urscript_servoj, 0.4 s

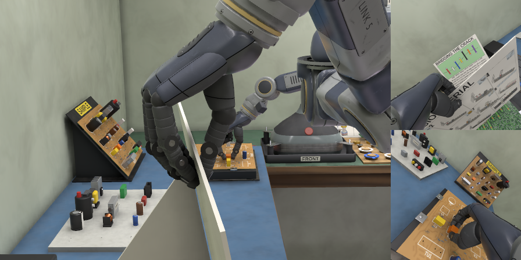R joints 94 84 -106 92 101 -37 -28, 443 -442 55, 5 0 -100, 96 29 5, 10, tips 15 34 124, 23 60 125, 7 59 125, -10 43 56, -22 42 51. L joints 104 101 -39 35 84 -110 -45, 170 716 377, -3 -10 -99, -97 -24 5, 0, tips 15 -39 123, 20 -52 125, 4 -50 124, -13 -48 122, -28 -50 109. Torso joints 540. Base. Camera 7 1209 531, 30 -93 -22, -95 -30 -3
servoj([1.6452, 1.4646, -1.8461, 1.6010, 1.7575, -0.6503, -0.4912]) # right
rq_move(227) # right
set_thumb([0.015, 0.034, 0.124]) # right
set_index([0.023, 0.060, 0.125]) # right
set_middle([0.007, 0.059, 0.125]) # right
set_ring([-0.010, 0.043, 0.056]) # right
set_little([-0.022, 0.042, 0.051]) # right
servoj([1.8146, 1.7572, -0.6799, 0.6101, 1.4709, -1.9158, -0.7918]) # left
rq_move(255) # left
set_thumb([0.015, -0.039, 0.123]) # left
set_index([0.020, -0.052, 0.125]) # left
set_middle([0.004, -0.050, 0.124]) # left
set_ring([-0.013, -0.048, 0.122]) # left
set_little([-0.028, -0.050, 0.109]) # left
set_torso([0.540])
set_base([0.000, 0.000, 0.0000])

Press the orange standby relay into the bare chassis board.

servoj([1.6380, 1.4471, -1.8556, 1.5853, 1.7500, -0.6456, -0.5001]) # right
rq_move(255) # right
set_thumb([0.017, 0.055, 0.117]) # right
set_index([0.022, 0.050, 0.121]) # right
set_middle([0.006, 0.048, 0.120]) # right
set_little([-0.021, 0.042, 0.051]) # right
servoj([1.8140, 1.7590, -0.6791, 0.6136, 1.4718, -1.9168, -0.7872]) # left
set_thumb([0.016, -0.073, 0.105]) # left
set_index([0.019, -0.028, 0.111]) # left
set_middle([0.005, -0.042, 0.119]) # left
set_ring([-0.012, -0.043, 0.119]) # left
set_base([0.000, 0.000, -0.0001])
